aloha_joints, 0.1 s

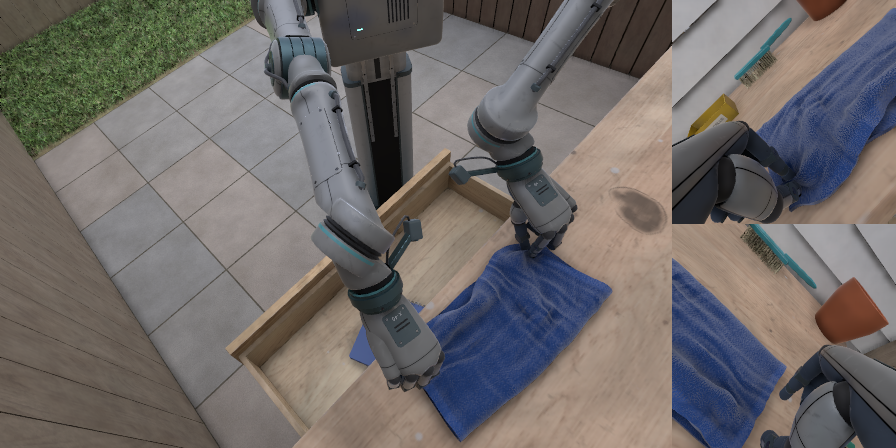R joints 98 -9 -17 13 45 -58 -14, 788 -92 220, 5 -11 -99, 89 46 -1, 18, tips 15 22 122, 15 73 123, 6 36 87, -8 32 78, -18 32 70. L joints 118 30 49 98 47 75 -100, 622 142 177, 5 2 -100, -89 -45 -5, 0, tips 20 -45 122, 21 -61 122, 7 -36 81, -8 -28 68, -16 -30 59. Torso joints 770. Camera 938 -114 799, -57 -8 -82, 12 98 -17
[2.053, 0.523, 0.857, 1.708, 0.814, 1.310, -1.737, 0.00, 0.020, -0.045, 0.122, 0.021, -0.061, 0.122, 0.007, -0.036, 0.081, -0.008, -0.028, 0.068, -0.016, -0.030, 0.059, 1.703, -0.157, -0.302, 0.222, 0.777, -1.009, -0.242, 0.19, 0.015, 0.022, 0.122, 0.015, 0.073, 0.123, 0.006, 0.036, 0.087, -0.008, 0.032, 0.078, -0.018, 0.032, 0.070, 0.770]

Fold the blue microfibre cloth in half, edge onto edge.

[2.073, 0.530, 0.862, 1.706, 0.839, 1.316, -1.768, 0.00, 0.019, -0.068, 0.110, 0.020, -0.040, 0.115, 0.007, -0.035, 0.078, -0.008, -0.028, 0.065, -0.016, -0.031, 0.058, 1.708, -0.159, -0.303, 0.233, 0.780, -1.004, -0.246, 0.19, 0.014, 0.022, 0.122, 0.015, 0.073, 0.122, 0.006, 0.036, 0.087, -0.009, 0.031, 0.078, -0.018, 0.033, 0.071, 0.770]
